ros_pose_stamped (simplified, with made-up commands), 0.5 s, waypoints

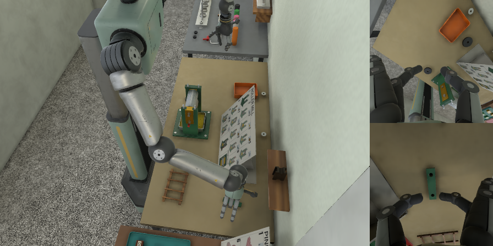R 507 -396 46, 0 0 -100, -20 -98 0, 30, tips 0 -25 129, 23 100 132, 0 22 130, -23 101 130. L 392 364 324, 0 -1 -100, 63 -78 0, 38, tips 0 29 145, 23 -100 131, 0 -27 147, -23 -103 129. Base. Camera 431 -941 1277, -13 61 -78, 99 16 -5
right_pose: {position: {x: 0.5074, y: -0.3959, z: 0.0457}, orientation: {x: 0.995, y: -0.099, z: -0.002, w: 0.000}}
right_gripper: {position: 0.0300}
right_thumb: {thumb_x: 0.0000, thumb_y: -0.0254, thumb_z: 0.1293}
right_index: {index_x: 0.0230, index_y: 0.1000, index_z: 0.1315}
right_middle: {middle_x: 0.0000, middle_y: 0.0223, middle_z: 0.1304}
right_ring: {ring_x: -0.0230, ring_y: 0.1013, ring_z: 0.1304}
left_pose: {position: {x: 0.3918, y: 0.3640, z: 0.3242}, orientation: {x: 0.943, y: 0.332, z: -0.002, w: 0.003}}
left_gripper: {position: 0.0376}
left_thumb: {thumb_x: 0.0000, thumb_y: 0.0286, thumb_z: 0.1450}
left_index: {index_x: 0.0230, index_y: -0.1001, index_z: 0.1314}
left_middle: {middle_x: 0.0000, middle_y: -0.0268, middle_z: 0.1466}
left_ring: {ring_x: -0.0230, ring_y: -0.1028, ring_z: 0.1288}
base: {forward: 0.0000, left: 0.0000, turn_left: 0.000}

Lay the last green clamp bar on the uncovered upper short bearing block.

right_pose: {position: {x: 0.5082, y: -0.3986, z: -0.0002}, orientation: {x: 0.995, y: -0.098, z: 0.000, w: 0.001}}
right_thumb: {thumb_x: 0.0000, thumb_y: -0.0246, thumb_z: 0.1293}
right_index: {index_x: 0.0230, index_y: 0.1031, index_z: 0.1285}
right_middle: {middle_x: 0.0000, middle_y: 0.0224, middle_z: 0.1305}
right_ring: {ring_x: -0.0230, ring_y: 0.1028, ring_z: 0.1290}
left_pose: {position: {x: 0.3919, y: 0.3640, z: 0.3240}, orientation: {x: 0.943, y: 0.332, z: -0.001, w: 0.003}}
left_gripper: {position: 0.0375}
left_thumb: {thumb_x: 0.0000, thumb_y: 0.0281, thumb_z: 0.1452}
left_index: {index_x: 0.0230, index_y: -0.1033, index_z: 0.1283}
left_middle: {middle_x: 0.0000, middle_y: -0.0270, middle_z: 0.1466}
left_ring: {ring_x: -0.0230, ring_y: -0.1035, ring_z: 0.1286}
base: {forward: 0.0001, left: 0.0000, turn_left: 0.000}
